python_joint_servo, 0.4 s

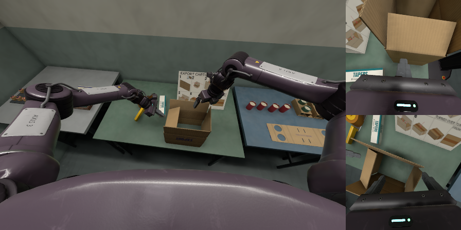R joints 86 44 -94 95 -71 -6 -60, 539 -166 325, 17 14 -98, 34 -94 -8, 102. L joints 77 31 -115 66 -31 34 -139, 544 85 195, -7 -64 -77, -99 11 0, 0. Torso joints 914. Base. Camera 127 1 850, 53 1 -84, 2 -100 0
right.servo_j([1.502, 0.770, -1.638, 1.663, -1.240, -0.105, -1.040])
right.gripper.move(0.102)
left.servo_j([1.340, 0.539, -2.015, 1.157, -0.544, 0.601, -2.434])
left.gripper.move(0.000)
torso.move(0.914)
base.move(0.000, 0.000, 0.000)

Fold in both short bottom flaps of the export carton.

right.servo_j([1.506, 0.769, -1.721, 1.748, -1.289, -0.252, -0.522])
right.gripper.move(0.109)
left.servo_j([1.328, 0.525, -2.015, 1.142, -0.537, 0.599, -2.434])
torso.move(0.910)
